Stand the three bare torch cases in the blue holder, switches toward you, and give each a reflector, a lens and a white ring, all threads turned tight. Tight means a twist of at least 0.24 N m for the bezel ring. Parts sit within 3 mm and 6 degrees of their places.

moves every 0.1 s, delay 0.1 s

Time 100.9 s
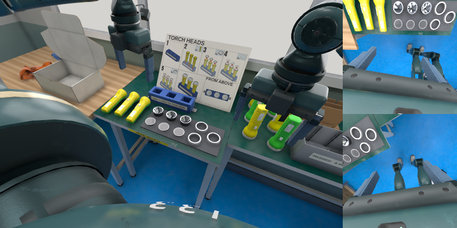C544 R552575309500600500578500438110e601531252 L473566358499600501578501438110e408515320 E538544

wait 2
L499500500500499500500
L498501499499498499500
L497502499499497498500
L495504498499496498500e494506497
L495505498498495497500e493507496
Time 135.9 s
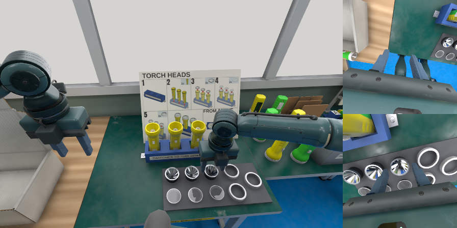C540 R535631325500600500600500508057e603562296 L439588311501600500600499507052e377539270 E496540

R500508500
hold
hold
hold
R500500500500500500490
hold
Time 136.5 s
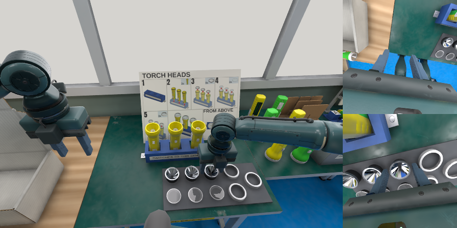C540 R535634325500600500600500507057e603563296 L439588311501600500600499507052e377539270 E496540

hold
hold
R500493500
R500482500
R500470501
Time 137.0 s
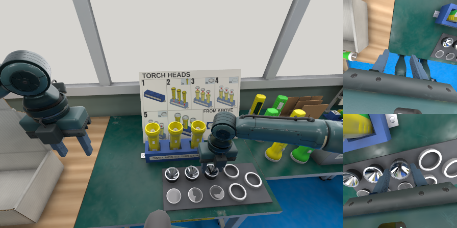C540 R535632325500600500600500507049e603563296 L439588311501600500600499507052e377539270 E496540

R499459502
R498453503
R497451505e499477505
R497452506e496477506
R496453508e495479506
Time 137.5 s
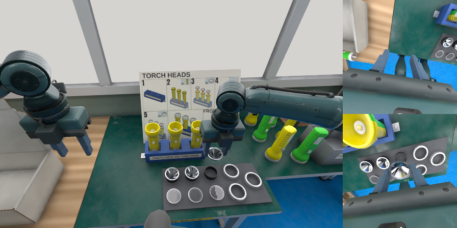C540 R534608327500600500600500508049e604553297 L439588311501600500600499507052e377539270 E496540

R493460515e490481509
R488470526
R484483534
R482495537
R484501534
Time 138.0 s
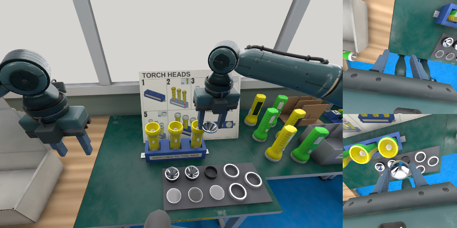C540 R529591340500600499600500508049e596544303 L439587311501600500600499507052e377539270 E496540

R488502526
R493502516
R497502507
R499501502
R500500501501501500500
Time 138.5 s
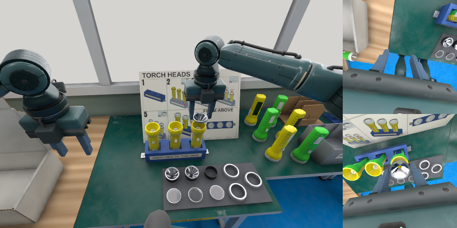C540 R524592349500600500600500508049e586544308 L439588311501600500600499507052e377539270 E496540

hold
hold
R500507500499500500500
R499514499497500500500
R499516499
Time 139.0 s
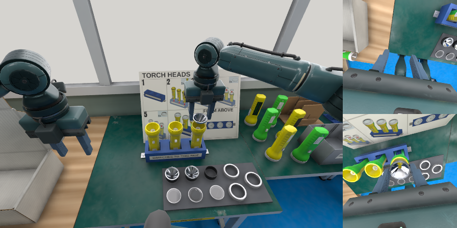C540 R524594350500600498600500507049e586546308 L439588311501600500600499507052e377539270 E496540

R500515500
R500512500
R500508500
R500504500
hold
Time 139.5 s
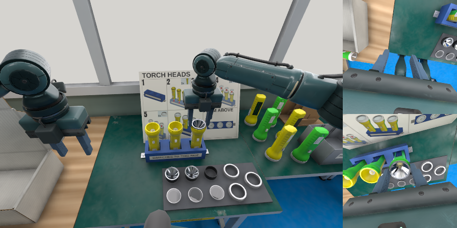C540 R523599350500600498600500507050e585548308 L439588311501600500600499507052e377539271 E496540

hold
R500502500500500500508
hold
hold
hold
R500494497
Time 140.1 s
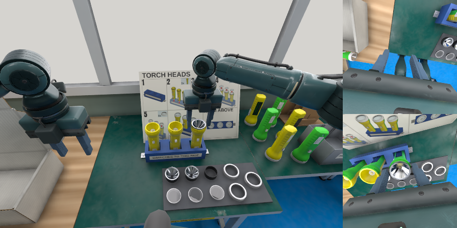C540 R523600350500600498600500507057e585549308 L439588311501600500600499507052e377539270 E496540

R499485494502500500500
R496484482503500500500e508491497
R492491465e510492496
R490503456
R490517457
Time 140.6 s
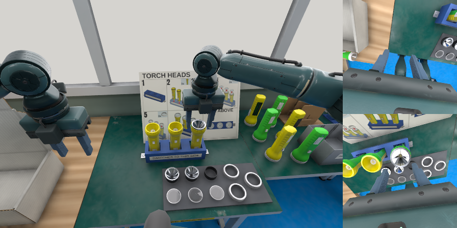C540 R522595341500600501600500507057e589546307 L439588311501600500600499507052e377539270 E496540

R492530467
R496542481
R498548490
R499549493
R499542495
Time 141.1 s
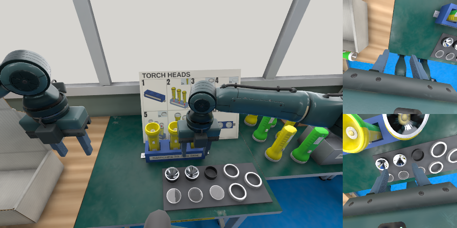C540 R518616326500600500600500507057e590558305 L439588311501600500600499507052e377539270 E496540

R499532496
R499519498e499506499
R500508499500499500500
hold
hold
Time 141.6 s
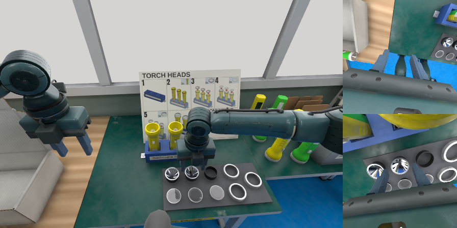C540 R518628324500600500600500507057e589562304 L439588311501600500600499507052e377539270 E496540

R500505500
R500512500
R500514499
R500512499
R500507500
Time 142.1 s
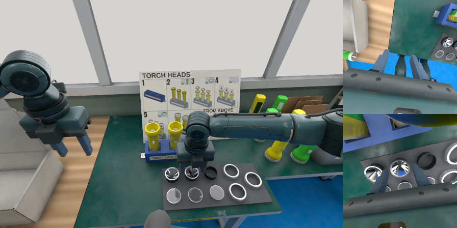C540 R518633324500600500600500508057e589565304 L439588311501600500600499507052e377539270 E496540

R500502500
hold
hold
R500500500500500500490
hold
hold
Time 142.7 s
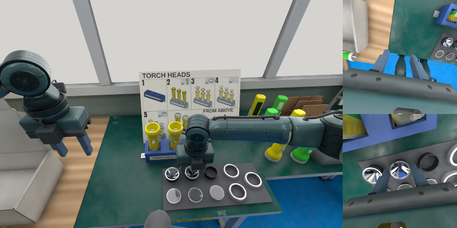C540 R518634324500600500600500508050e589565304 L439588311501600500600499507052e377539270 E496540

hold
R500494500
R500482500500500500497
R500469501
R499458502
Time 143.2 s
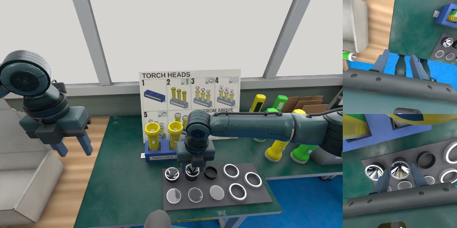C540 R518628324500600500600500508050e589563304 L439588311501600500600499507052e377539270 E496540

R498452504e500475505
R497451505e499474505
R496451507e496477505
R495452508e494478505
R491460515e487480507
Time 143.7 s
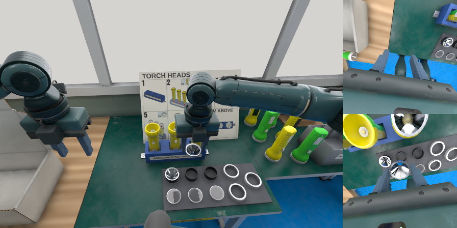C540 R516602327500600500600500508050e589551306 L439588311501600500600499507052e377539270 E496540

R484472526e478484510
R480485533
R479495536500501500500
R481500533
R485503526
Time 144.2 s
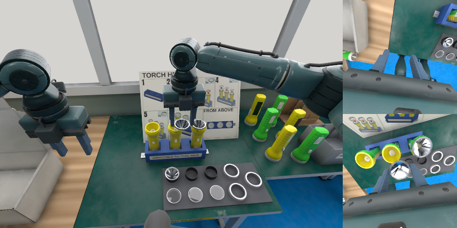C540 R506591344500600499600500507050e574544312 L439587311501600500600499507052e377539270 E496540

R490503517
hold
L500500500
hold
hold
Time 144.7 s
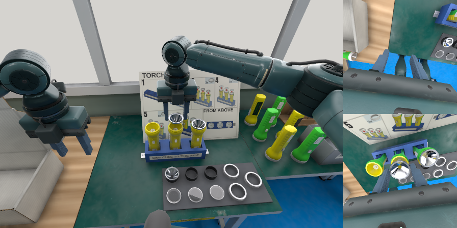C540 R504591348500600500600500507050e570544313 L439587311501600500600499507052e377539270 E496540

R499507500
R499513500
R500515500
R500514500
R500511500
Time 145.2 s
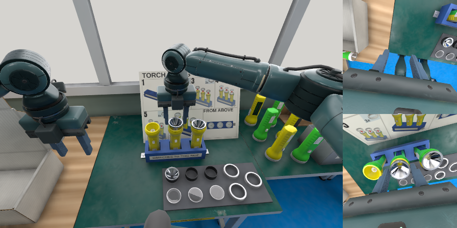C540 R503597348500600500600500507050e570546313 L439588311501600500600499507052e377539270 E496540

R500507500
R500504500
hold
hold
R500500500500500500508
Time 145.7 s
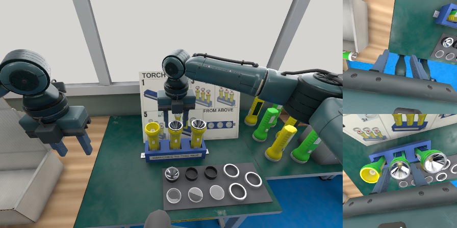C540 R503599348500600500600500507050e570548313 L439588311501600500600499507052e377539270 E496540

hold
hold
hold
R500498499
R499490495
R499483488
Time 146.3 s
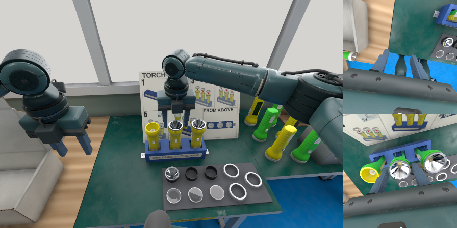C540 R503599348500600500600500507058e570548313 L439588311501600500600499507052e377539270 E496540

R497487473e507493499
R495497459e510498498
R495512456e509504498
R495526462
R497538475
